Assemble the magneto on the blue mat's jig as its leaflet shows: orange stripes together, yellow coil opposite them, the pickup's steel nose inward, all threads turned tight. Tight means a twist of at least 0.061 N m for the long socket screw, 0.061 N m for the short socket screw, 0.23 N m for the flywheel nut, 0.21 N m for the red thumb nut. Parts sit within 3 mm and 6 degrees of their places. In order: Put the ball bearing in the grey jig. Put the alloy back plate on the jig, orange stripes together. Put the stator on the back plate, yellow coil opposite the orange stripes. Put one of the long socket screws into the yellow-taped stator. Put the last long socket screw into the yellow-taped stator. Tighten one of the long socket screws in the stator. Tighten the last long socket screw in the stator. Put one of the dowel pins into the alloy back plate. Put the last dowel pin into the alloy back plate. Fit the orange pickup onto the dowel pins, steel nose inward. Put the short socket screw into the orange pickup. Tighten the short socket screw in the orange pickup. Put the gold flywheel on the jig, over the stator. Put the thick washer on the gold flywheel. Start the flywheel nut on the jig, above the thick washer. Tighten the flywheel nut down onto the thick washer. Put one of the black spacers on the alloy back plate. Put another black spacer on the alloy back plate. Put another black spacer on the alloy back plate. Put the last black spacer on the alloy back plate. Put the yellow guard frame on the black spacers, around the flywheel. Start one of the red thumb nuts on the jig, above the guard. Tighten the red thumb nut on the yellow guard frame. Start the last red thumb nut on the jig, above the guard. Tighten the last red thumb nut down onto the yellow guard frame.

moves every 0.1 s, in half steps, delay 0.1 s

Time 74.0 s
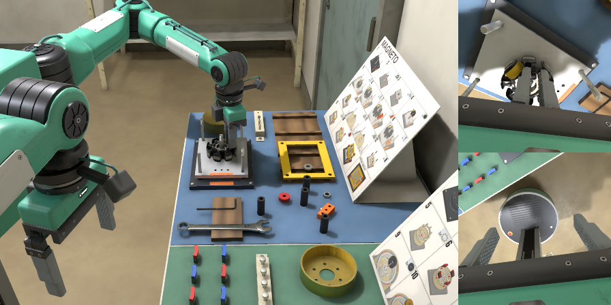C534 R449615355499600500469500405110e413575271 L497670505500600500546500411013e430603567

L497498501500482500500
L499498497500572500500
L501498496500610500500
L499498494501616498500
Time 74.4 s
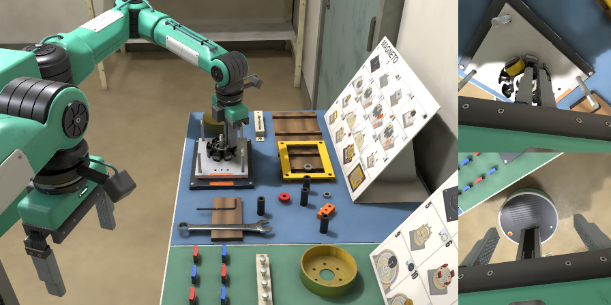C534 R449615355499600500469500405110e413575271 L497670505499600500540500408007e430602567

L499498494501618498500
L496498495500618500500
Re501502498 L496498495500618500500e504506498
L495498497500600500510
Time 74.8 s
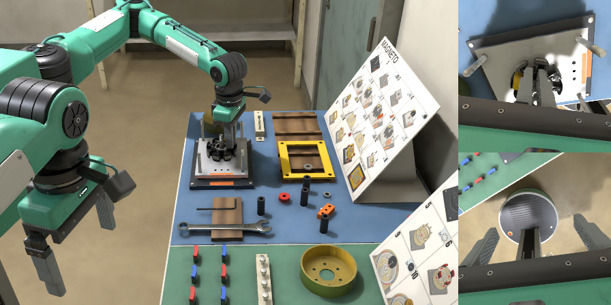C534 R449615355499600500469500405110e413575271 L497670505500600500454500411007e430602567

L498498499500518500506
L499498502500430500500
L499498502500390500500
L499498502500382500500
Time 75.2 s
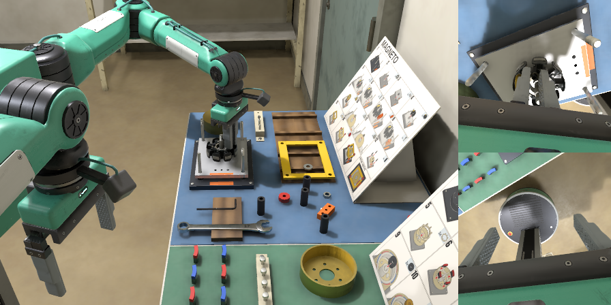C534 R449615355499600500469500405110e413575271 L497670505500600500459500409013e430603567

L499498502500382500500
L498498503500384500500
L496498502500384500500
Re501502498 L496498502500400500487e497506501
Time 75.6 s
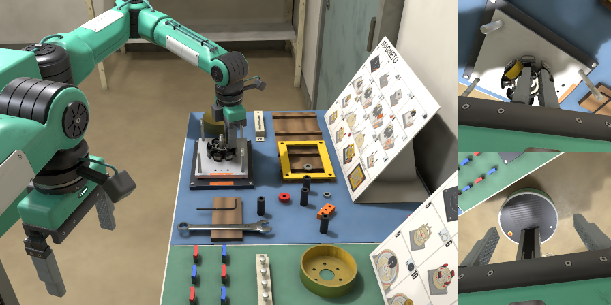C534 R449615355499600500469500405110e413575271 L497670505500600500546501411013e430602567

L497498501500482500500
L501498498501570498500
L501498496500610500500
L501498496500618500500
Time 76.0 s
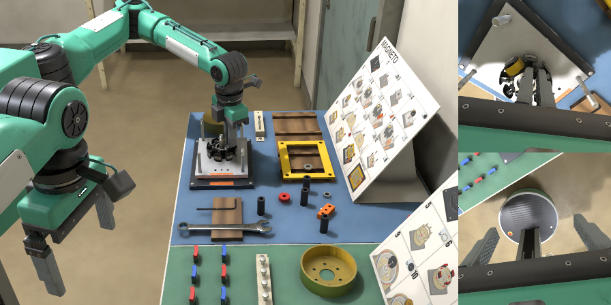C534 R449615355499600500469500405110e413575271 L497670505499600500530500405006e430603567

L499498494500618500500
L499498494501618498500
L496498495501618498500
L496498495500608500500
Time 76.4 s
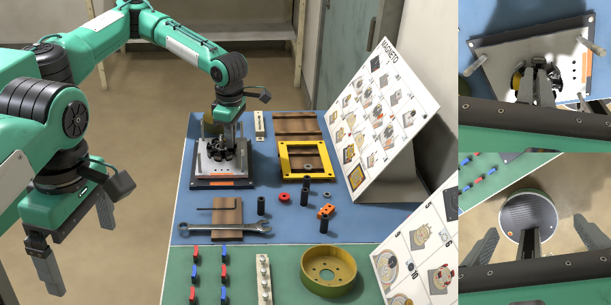C534 R449615355499600500469500405110e413575271 L497670505500600500453500411006e430602567

L498498496500566500500
L499498497500524500500
hold
hold
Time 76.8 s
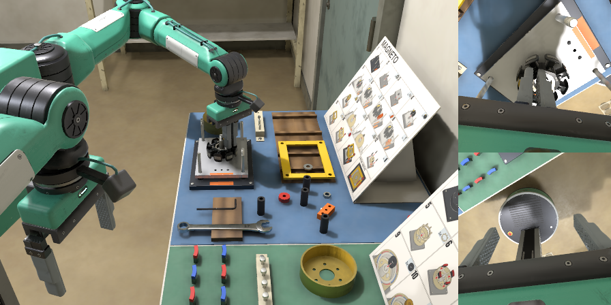C534 R449615355499600500469500405110e413575271 L497670504500600500422500438006e430602567

L500498500498450499510
L502498501498400499506
L499498502500382500500
L498498503500382500500
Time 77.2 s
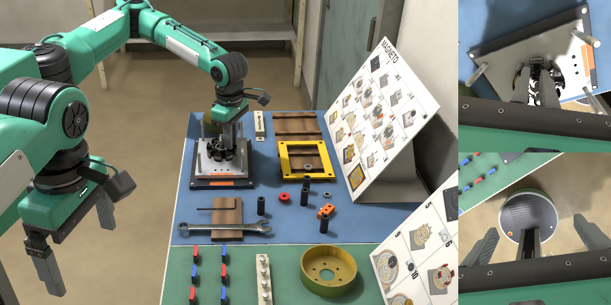C534 R449615355499600500469500405110e413575271 L498670505500600500459500409012e430602567

L498498503500382500500
L498498503500382500500
L496498502500384500500
L494498501500400500488
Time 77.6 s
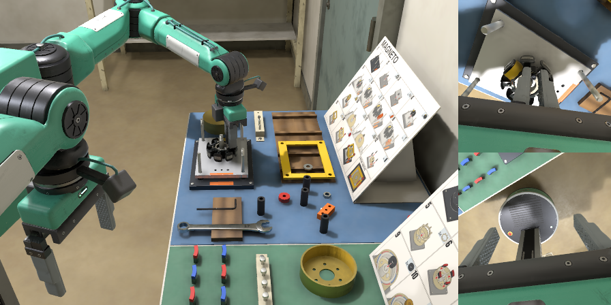C534 R449615355499600500469500405110e413575271 L497670505499600500556500417012e430602567

L497498501501482498500
L499498497501570498500
L501498496500610500500
L501498496500618500500
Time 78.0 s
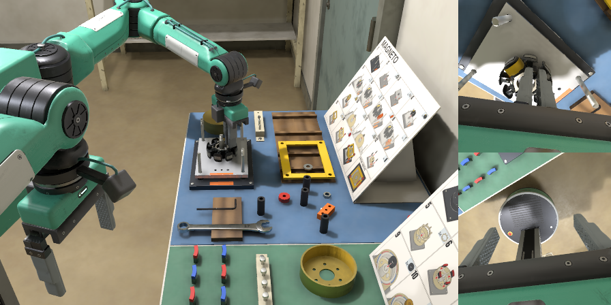C534 R449615355499600500469500405110e413575271 L497670505500600500540500409007e430601567

L499498494500618500500
L499498494500616500500e506506499
L496498495501616498500
L498498496501600498510
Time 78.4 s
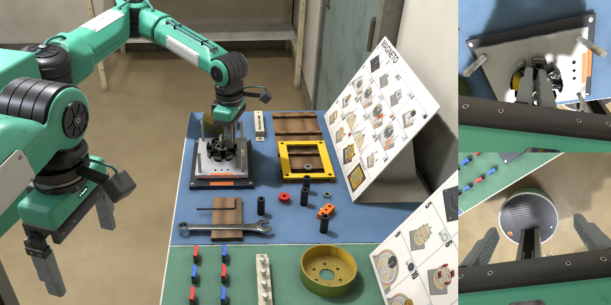C534 R449615355499600500469500405110e413575271 L497670505500600500454500411007e430602567

L498498499500518500506
L500498500500430500500
L499498502500390500500
L498498503500384500500
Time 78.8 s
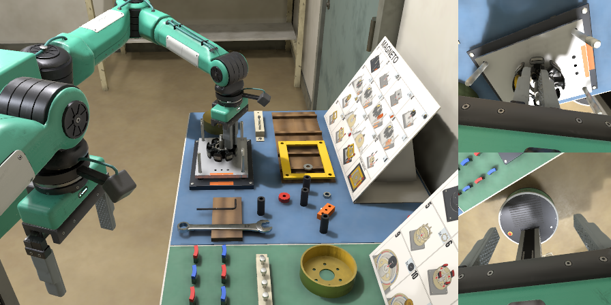C534 R449615355499600500469500405110e413575271 L498670505500600500460500408013e430602567

L498498503500384500500
L496498502500382500500
Re501502498 L496498502500382500500e497506501
L496498502500400500487
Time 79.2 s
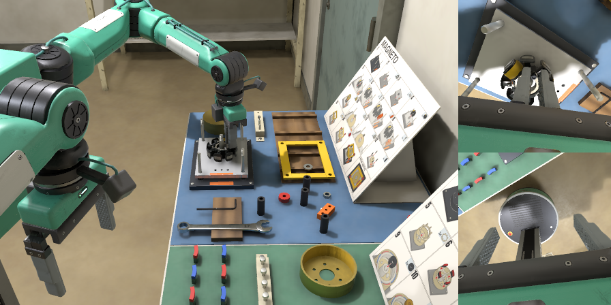C534 R449615355499600500469500405110e413575271 L497670505499600500546501411013e430601567

L499498502501482498500
L499498497501570498500
L499498494500610500500
L499498494500618500500
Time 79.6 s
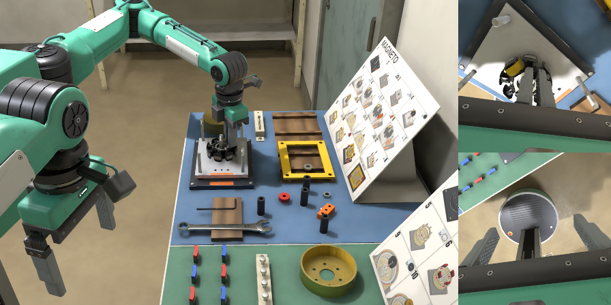C534 R449615355499600500469500405110e413575271 L497670505500600500530500405006e430602567

L499498494500618500500
L496498495500616500500
L496498495500616500500
L496498495500600500510
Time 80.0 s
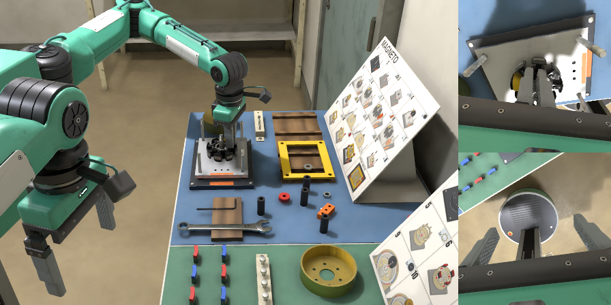C534 R449615355499600500469500405110e413575271 L497670505500600500454500411006e430602567

L497498498500518500506
L499498502500430500500
L501498503500390500500
L498498503500384500500
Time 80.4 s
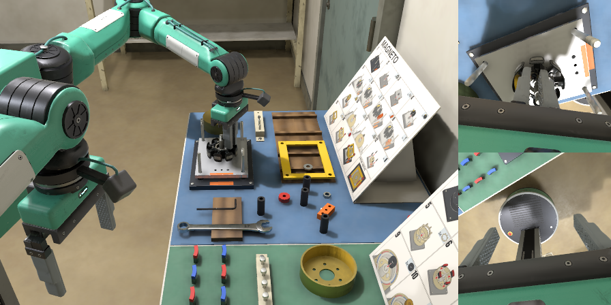C534 R449615355499600500469500405110e413575271 L498670505500600500470500405012e430601567

L498498503500384500500
Re501502498 L498498503500382500500e500508500
L496498502500382500500
L496498502500396500488
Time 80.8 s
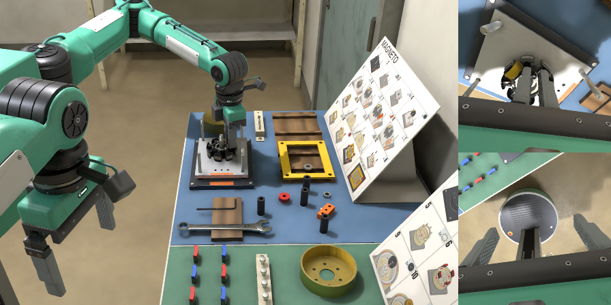C534 R449615355499600500469500405110e413575271 L497670505500600500555500417012e430602567

L496500499500482500500
L499498497501570498500
L501498496500610500500
L499498494500616500500
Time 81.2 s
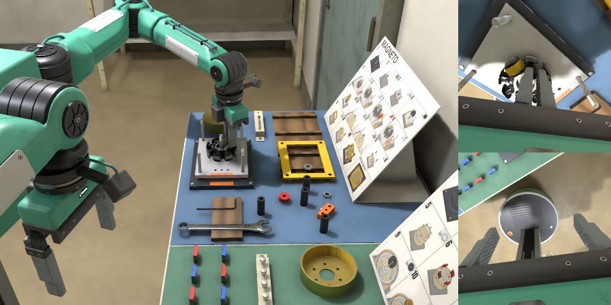C534 R449615355499600500469500405110e413576271 L497670505500600500530500404007e430602567

L499498494500616500500
L496498495500618500500
L496498495501618498500
L495498497501600498510
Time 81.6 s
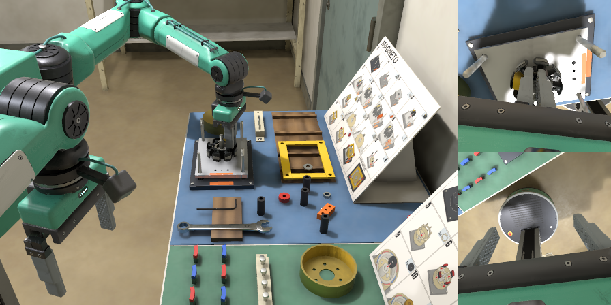C534 R449615355499600500469500405110e413576271 L497670504500600500444500417006e430602567

L497498498500518500506
L499498502500430500500
L499498502500390500500
L498498503500384500500
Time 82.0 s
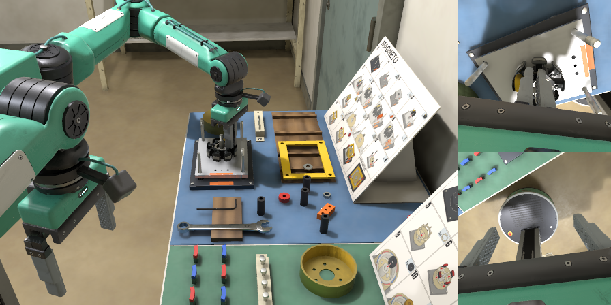C534 R449615355499600500469500405110e413576271 L497670505500600500470500405012e430601567

Re501502498 L498498503500384500500e501508498
L498498503500382500500
L499498502500380500500
L496498502500398500488
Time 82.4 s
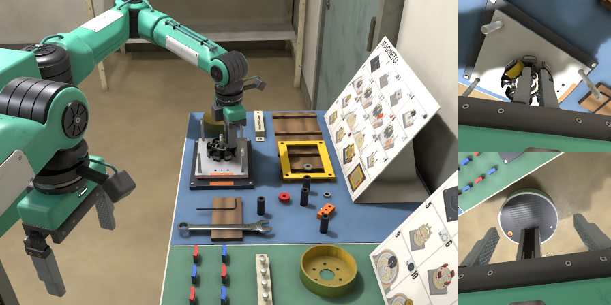C534 R449615355499600500469500405110e413576271 L497670505500600500546500411012e430602567

L497498501500482500500
L499498497500570500500
L501498496500610500500
L499498494500618500500
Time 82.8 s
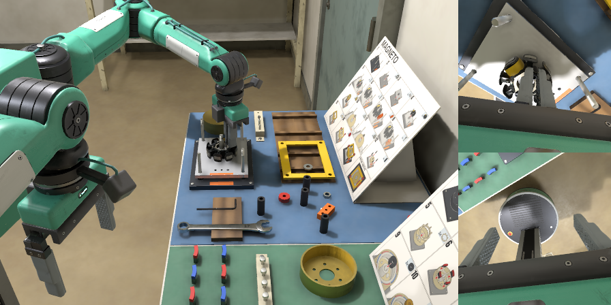C534 R449615355499600500469500405110e413576271 L497670505499600500530500405006e430602567

L499498494500618500500
L496498495500616500500
L496498495500616500500
L496498495500600500510
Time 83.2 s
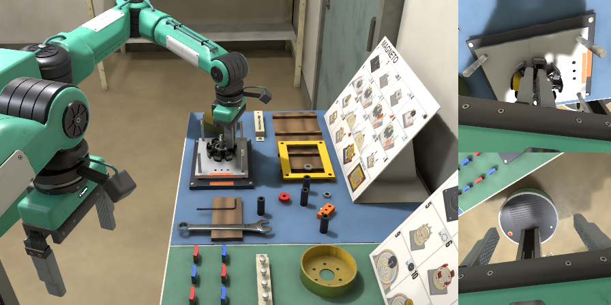C534 R449615355499600500469500405110e413576271 L497670505500600500444500417006e430602567

L498498499500518500506
L499498502500430500500
L499498502501390498500
Re501502498 L499498502501382498500e500506500
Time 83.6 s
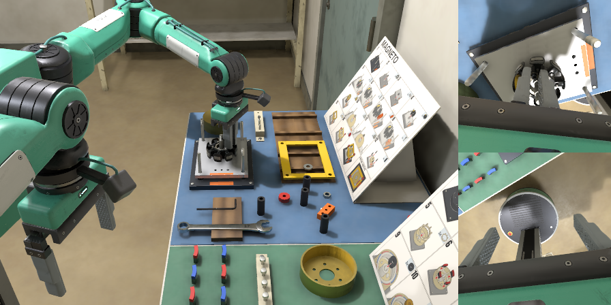C534 R449615355499600500469500405110e413576271 L497670505500600501470501405012e430601567

L498498503498382499500
L499498504498384499500
L495498504500384500500
L496498502500392500500
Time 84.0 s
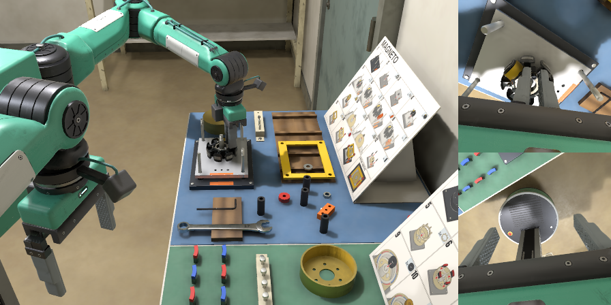C534 R449615355499600500469500405110e414576271 L497670506500600500546500411012e430602567

L497498501500432500500
L497498501500476500500
hold
hold
